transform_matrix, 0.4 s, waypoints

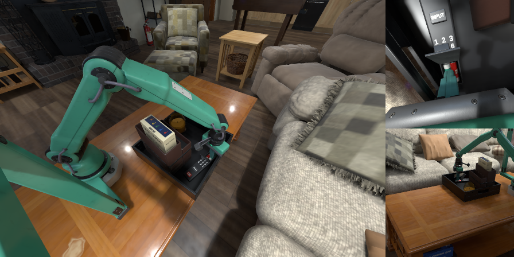R 355 -372 38, 0 0 -100, 22 98 0, 0. Camera 44 -475 584, 54 38 -75, 57 -82 0
matrix: -0.976 0.217 0.004 0.355 0.217 0.976 -0.004 -0.372 -0.005 -0.003 -1.000 0.038; gripper: 0.000

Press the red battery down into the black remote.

matrix: -0.976 0.216 -0.001 0.355 0.216 0.976 -0.002 -0.372 0.001 -0.002 -1.000 0.034
